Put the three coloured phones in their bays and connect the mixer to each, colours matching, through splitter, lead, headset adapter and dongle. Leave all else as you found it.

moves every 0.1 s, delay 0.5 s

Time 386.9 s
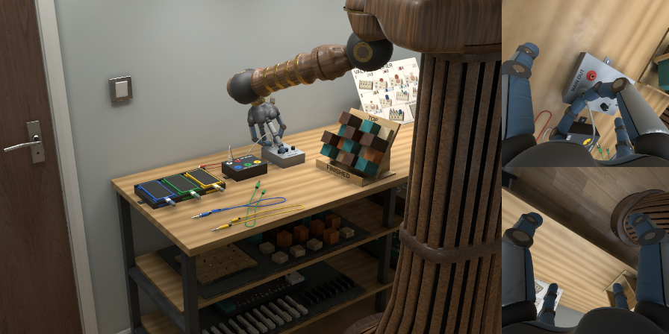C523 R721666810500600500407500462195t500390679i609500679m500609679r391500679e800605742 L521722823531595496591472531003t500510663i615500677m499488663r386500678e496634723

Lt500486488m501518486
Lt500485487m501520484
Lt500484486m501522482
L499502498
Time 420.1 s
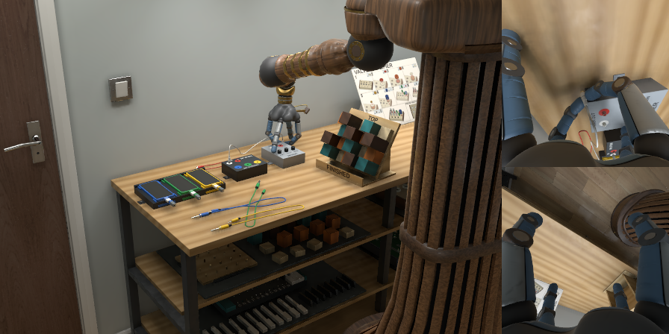C523 R721666811500600500407500462195t500390679i609500679m500609679r391500679e800605742 L532730840496599486595500468006t500512663i637500665m500487663r364500665e520629750

Lt500497497m500507495
L499499499t500493495i496500503m500512491r503500503
Lt500490492i493500505m500516487r505500504
L499499499i492500505m500514489r508500505
L499499500i492500505r508500505
Lt500490492i492500505r508500505
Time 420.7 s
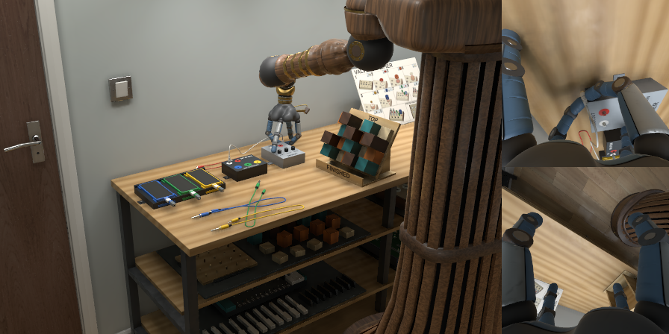C523 R721666811500600500407500462195t500390679i609500679m500609679r391500679e800605742 L532730840496599486595500469006t500513663i637500665m500487663r364500665e520629750

Li492500505r508500505
Li493500504r508500505
hold
hold
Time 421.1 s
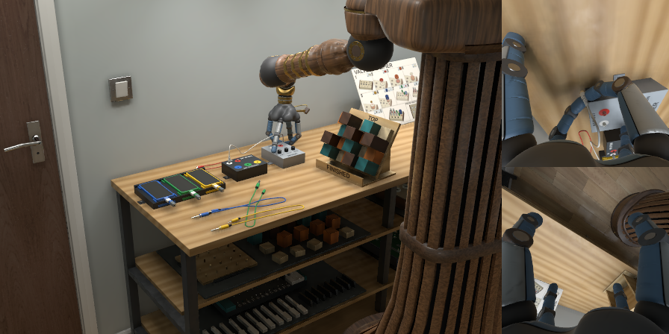C523 R721666810500600500407500462195t500390679i609500679m500609679r391500679e800605742 L532730840496599486595500469003t500512663i631500669m501490661r365500666e520629751

L500500499i496500502r508500505
L500500500
L501499501
L501497502i496500502m498513490r508500505
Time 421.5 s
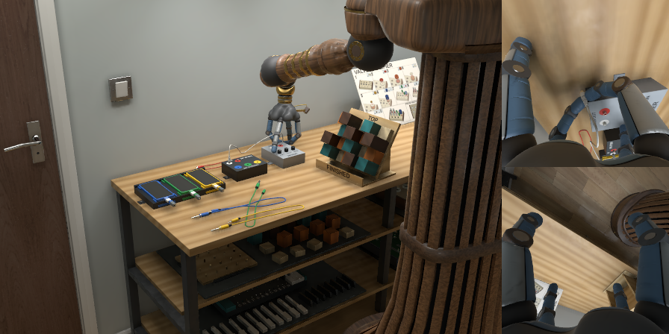C523 R721666810500600500407500462195t500390679i609500679m500609679r391500679e800605742 L532730840496599486595500469003t500512662i624500673m501489661r368500668e521629751

L501493502
L501487501i497500501r508500505e500491505
L500482500t500493496m499509494r509500504
L499479497500498499500t500494496i498500501m499508495
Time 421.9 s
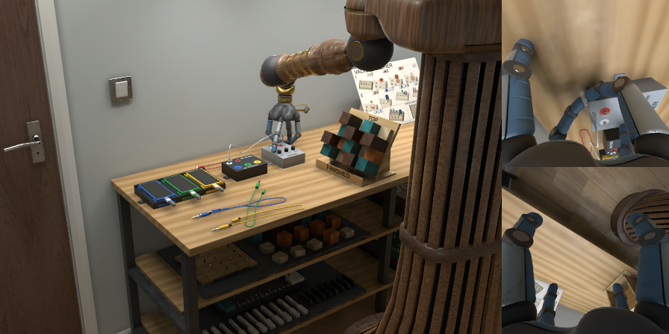C523 R721666810500600500407500462195t500390679i609500679m500609679r391500679e800605742 L532730840496599486595500469003t500512662i622500675m501489661r369500669e521629751

L496482491499493497500t500496497i498500501m499505496r505500502
L491487485497487494500t500495496m499506495r503500501
L487494479496483491500t500494495i499500500m499508494
L485498475496479489500t500493495m499510493
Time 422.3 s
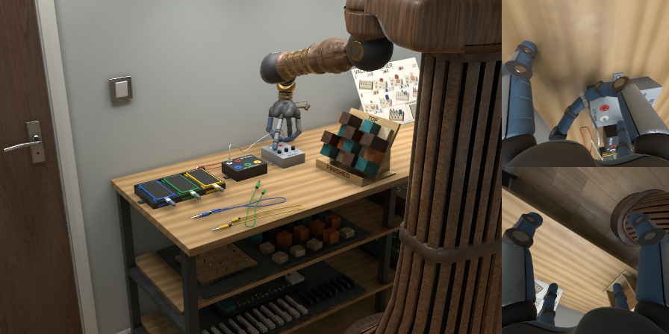C523 R721666811500600500407500462195t500390679i609500679m500609679r391500679e800605742 L532726842495599486595500468003t500512662i617500677m500489661r377500674e521626752

L485498474495478488500t500492494m500511492
L485498473495478488500t500491494m500513491e483510480
L486498474495479489500t500491493m500514489e483509477
L487499476496480490500e484510477
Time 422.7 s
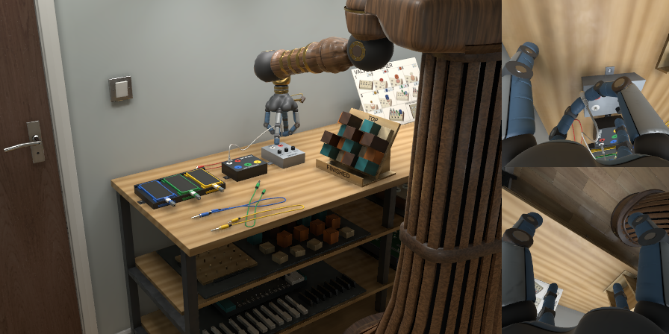C523 R721666810500600500407500462195t500390679i609500679m500609679r391500679e800605742 L530719837504599483598493482004t500512662i616500677m500489661r384500677e515624749

L491502483497486493500e492510484
L494504490498492496500
L498505495499497498500t500492494m499512491
L499504497t500495496i499500500m499507495
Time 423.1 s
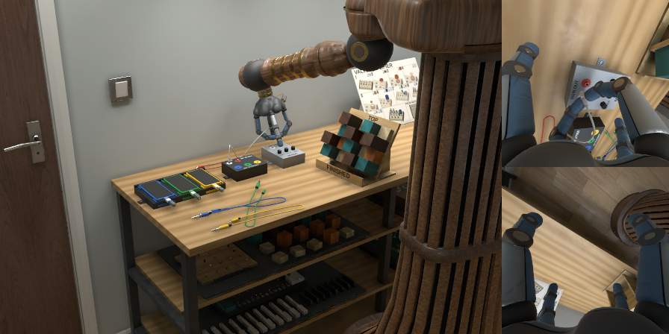C523 R721666810500600500407500462195t500390679i609500679m500609679r391500679e800605742 L524718826526595482596477517003t500511662i615500677m500489661r385500677e506629738

L500502499t500497497m499506496
hold
L499499498500500500500t500496497i501500500
L499499498
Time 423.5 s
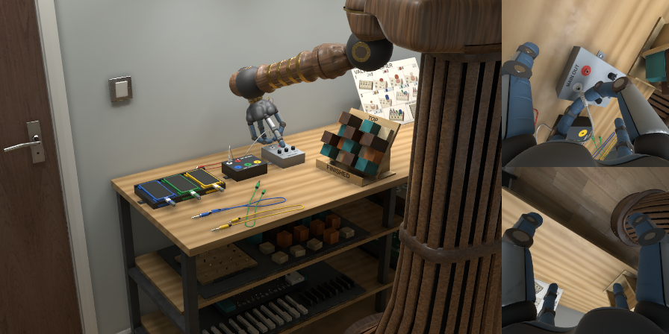C523 R721666810500600500407500462195t500390679i609500679m500609679r391500679e800605742 L521720820538591484588469535003t500511662i615500677m500489661r385500677e500633729

hold
hold
hold
hold
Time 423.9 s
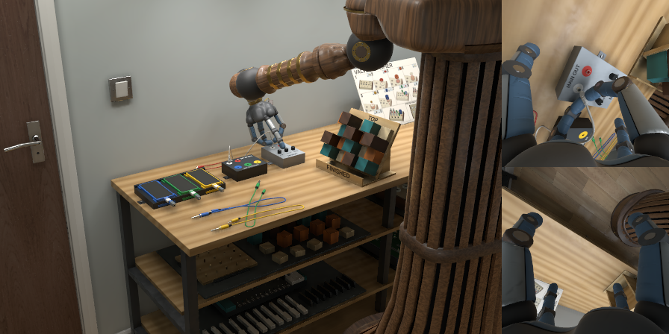C523 R721666811500600500407500462195t500390679i609500679m500609679r391500679e800605742 L521721820538591484588469535004t500512662i614500677m500489661r385500677e500634729

hold
L499501499502500498500
L499503498504499496500
L499504498503499496500
L499503498
hold
L500500499
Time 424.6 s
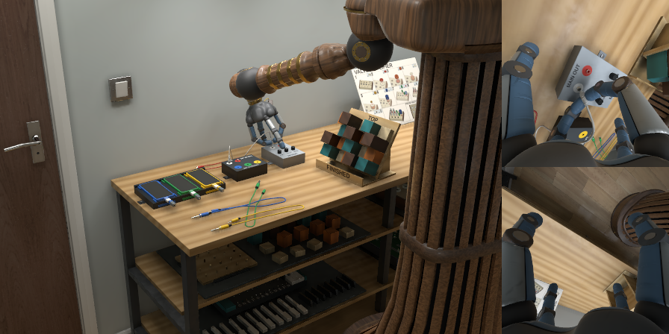C523 R721666811500600500407500462195t500390679i609500679m500609679r391500679e800605742 L521721820539591484588469535004t500512662i615500677m500489661r385500677e500634729

hold
hold
hold
hold
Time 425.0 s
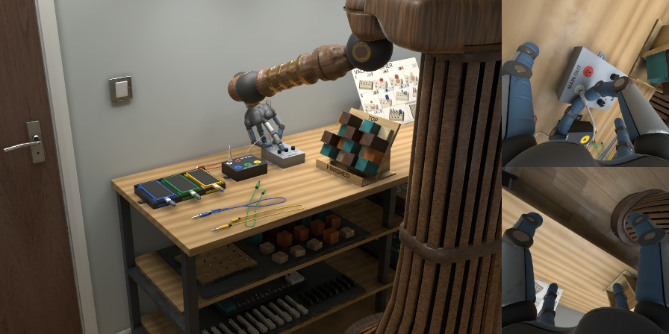C523 R721666810500600500407500462195t500390679i609500679m500609679r391500679e800605742 L521722820543590487587464535004t500512662i615500677m500489661r385500677e500636727

hold
L500500498
L500501498
hold
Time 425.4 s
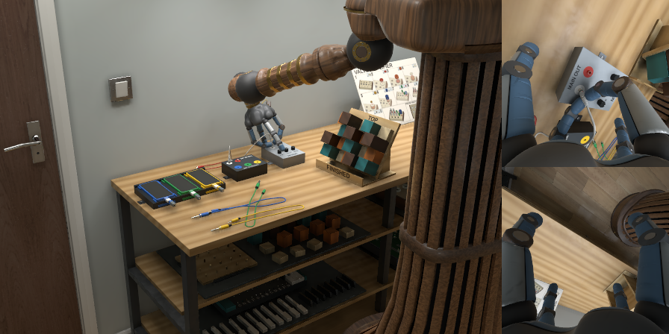C523 R721666810500600500407500462195t500390679i609500679m500609679r391500679e800605742 L521722820543590487587464535004t500512662i615500677m500489661r385500677e500636727

L499501498
Lt500494496m500507495r499500500
L498501498t500493495m500509494
L499501498m500510493
Lt500492494m500512492
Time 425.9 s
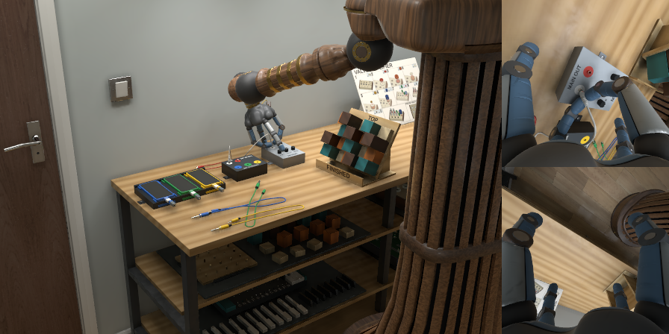C523 R721666810500600500407500462195t500390679i609500679m500609679r391500679e800605742 L521723820543590487587464535004t500512662i615500677m500489661r385500677e500636727

Lt500491494m500513491
Lt500490493m500513490
L499500498
hold
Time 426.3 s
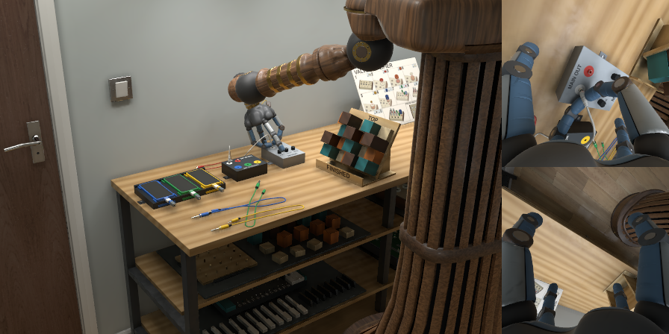C523 R721666810500600500407500462195t500390679i609500679m500609679r391500679e800605742 L521723820543590487587464535004t500512662i615500677m500489661r384500677e500636727

L498500497
hold
hold
hold
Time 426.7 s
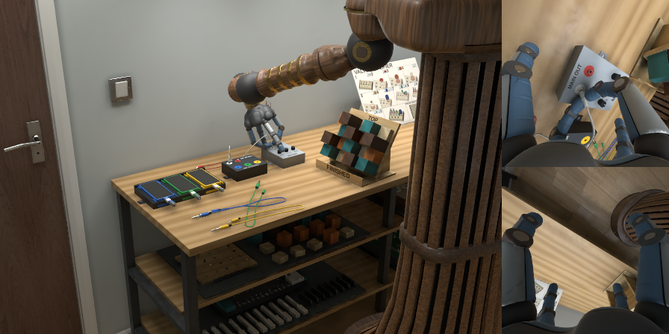C523 R721666810500600500407500462195t500390679i609500679m500609679r391500679e800605742 L521723820543590487587464535003t500511662i615500677m500489661r384500677e500636727

L499500499497500505500
L500500500495500510500
L501500501494501512500t500491493m497513490
L501500501494501511500
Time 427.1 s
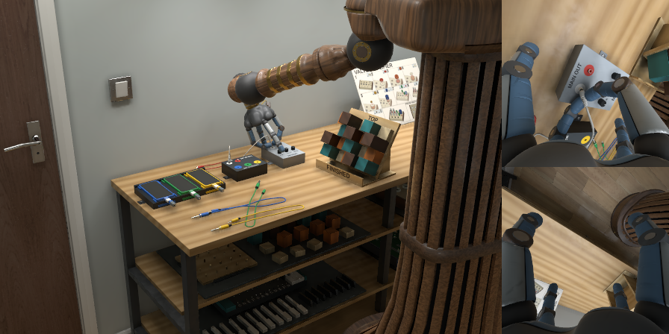C523 R721666810500600500407500462195t500390679i609500679m500609679r391500679e800605742 L520723819543590487587464534003t500511662i615500677m501489661r384500677e500637726

L502500501494500510500e511488521
L501501501494500509500
L500501501496500506500
hold
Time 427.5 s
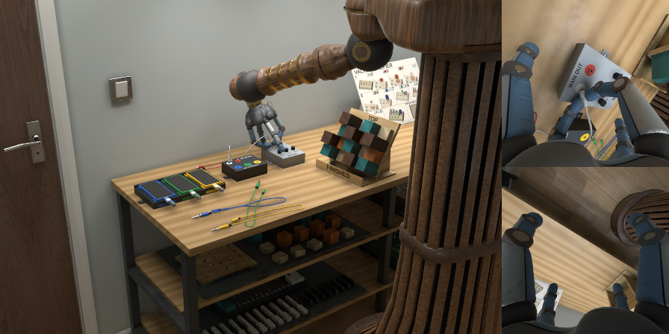C523 R721666810500600500407500462195t500390679i609500679m500609679r391500679e800605742 L520723819536592484589471536002t500511662i615500677m502489661r384500677e501635729

L499501499
hold
hold
hold
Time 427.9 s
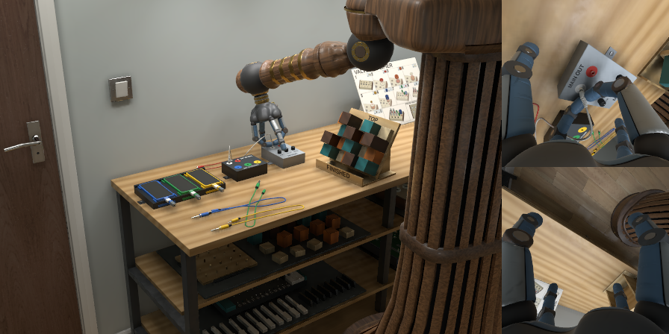C523 R721666810500600500407500462195t500390679i609500679m500609679r391500679e800605742 L521723820522594475592489537002t500511661i615500677m501489661r384500677e504630736

L499501500500500501500
hold
L500501500499500502500
hold
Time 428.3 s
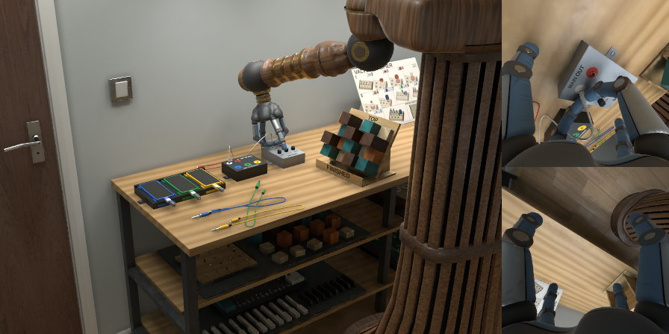C523 R721666810500600500407500462195t500390679i609500679m500609679r391500679e800605742 L521723820520594474593491537002t500511661i615500677m500489661r384500677e505630737

hold
L499501499m501512492
hold
hold
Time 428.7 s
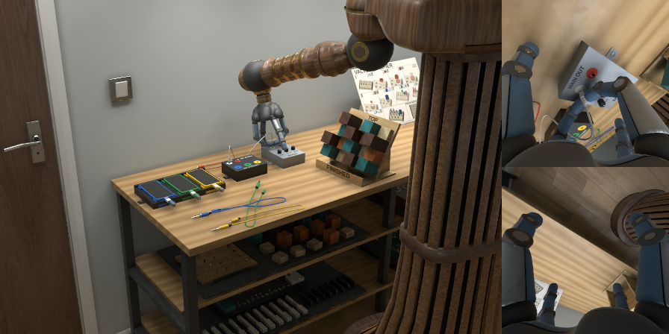C523 R721666810500600500407500462195t500390679i609500679m500609679r391500679e800605742 L521723820519595474593492537001t500511661i615500677m499490660r384500677e505629737

hold
L497501498503500494500
L496501497504500490500
L497501497501500498500
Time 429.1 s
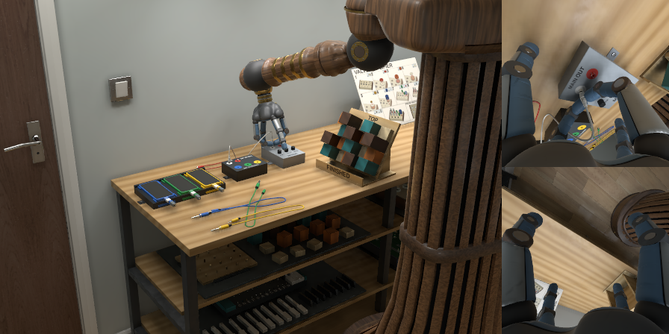C523 R721666810500600500407500462195t500390679i609500679m500609679r391500679e800605742 L521723820517595473593494537001t500511661i615500677m498490660r384500677e506629738

L499501499497500508500
L501500500495500512500
L501501500495499512500
L501501500497500509500
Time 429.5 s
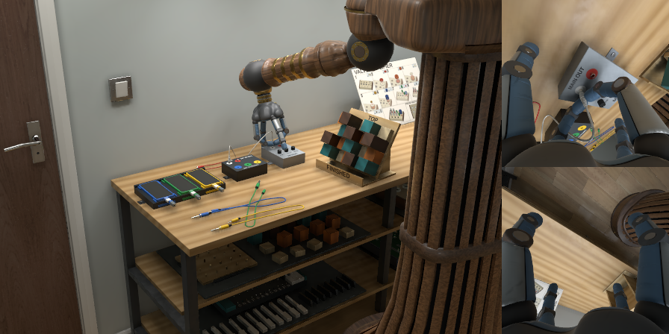C523 R722666811500600500407500462195t500390679i609500679m500609679r391500679e800605742 L521723820521594474593490537000t500511661i615500677m498491660r384500677e505630737

L500501499498500505500m502511492
L499501499
hold
hold
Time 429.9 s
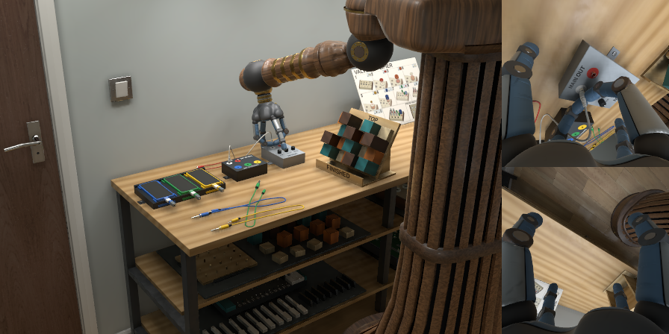C523 R722666810500600500407500462195t500390679i609500679m500609679r391500679e800605742 L521723820515595472593496537000t500511661i615500677m499491660r384500677e507629739

hold
L498502499501500498500
L498502499502500496500
L498503500503500494500
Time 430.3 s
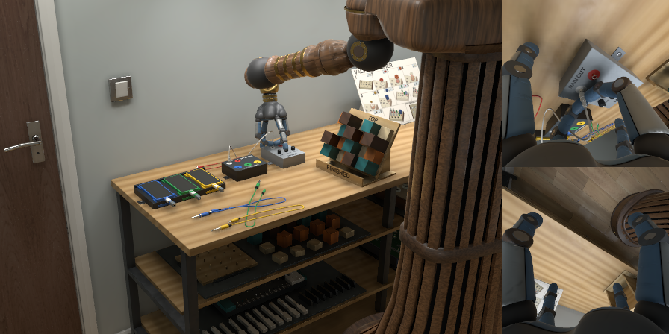C523 R721666810500600500407500462195t500390679i609500679m500609679r391500679e800605742 L521723820507595468593506537000t500510661i615500677m499491660r384500677e509628742

L499503500503500494500e499502498
L499504500502500496500
L499504499
Lt500493496m501509494
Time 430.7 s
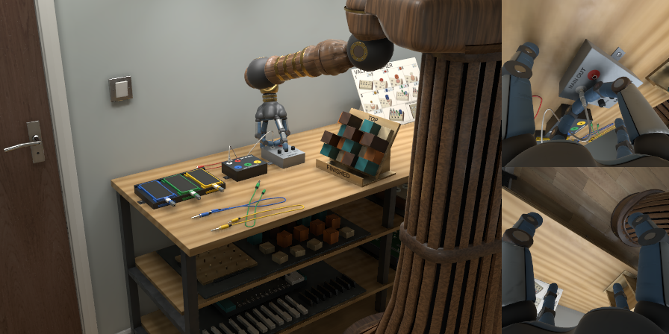C523 R721666810500600500407500462195t500390679i609500679m500609679r391500679e800605742 L521724820508595469593505537000t500510661i615500677m499491660r384500677e509628742

hold
hold
Lt500494496m502509493
hold
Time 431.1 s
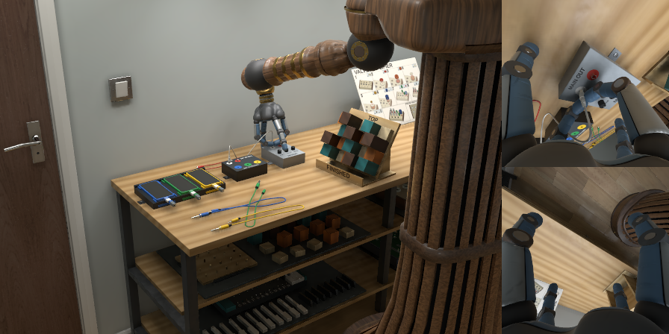C523 R721666810500600500407500462195t500390679i609500679m500609679r391500679e800605742 L522724820515595472593497537000t500509660i615500677m499493658r384500677e507629739

hold
L498501499
L498500498t500497498i508500496m503504496r493500496
Lt500504502i517500491m503496502r483500491
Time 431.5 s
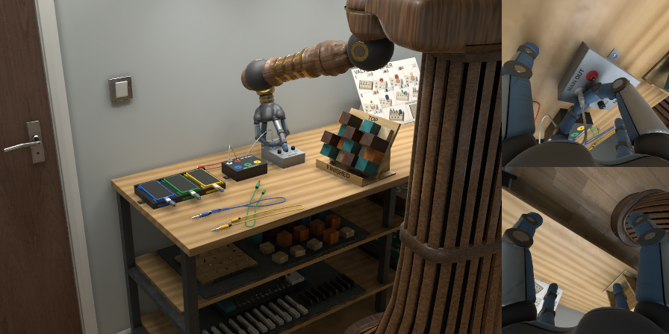C523 R722666810500600500407500462195t500390679i609500679m500609679r391500679e800605742 L522724820515595472593497537000t500508659i615500677m497494658r384500677e507629739

L498499499t500508503i527500483m503490504r474500484
L499498500504500502500t500509504i523500484m502489505r480500487
L499496502508500505500t500507503m502489504r486500489
L499495502510500507500t500503501m500496502
L499495501510499506500t500501500
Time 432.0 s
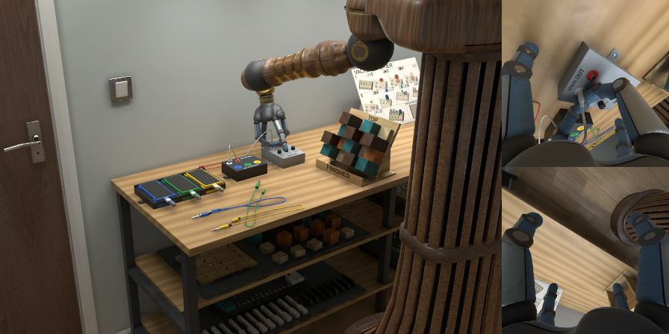C523 R721666810500600500407500462195t500390679i609500679m500609679r391500679e800605742 L522724820515595472593497537000t500508659i617500677m497494658r383500676e507629739

L499496500506499503500t500499500m500501500
L499498499502500501500t500499500i501500499
hold
hold
